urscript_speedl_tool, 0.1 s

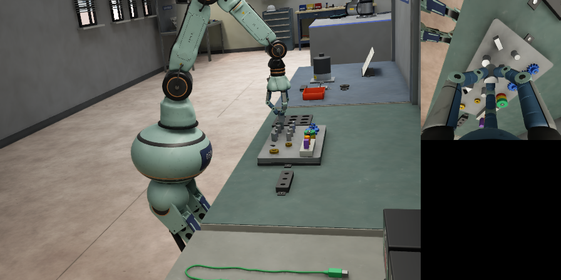R 234 474 1871, -1 100 0, 97 1 -23, 12, tips 0 -14 146, 13 7 146, -12 7 147. Base. Camera 572, -3 29 96, 99 11 0

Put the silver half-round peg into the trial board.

speedl(in_tool([-0.083, 0.003, 0.002, 0.03, 0.04, 0.72]), a=5)
rq_move(255)
set_thumb([0.000, 0.000, 0.000])
set_index([0.000, 0.000, 0.000])
set_middle([0.000, 0.000, 0.000])
set_base([0.000, 0.000, 0.00])
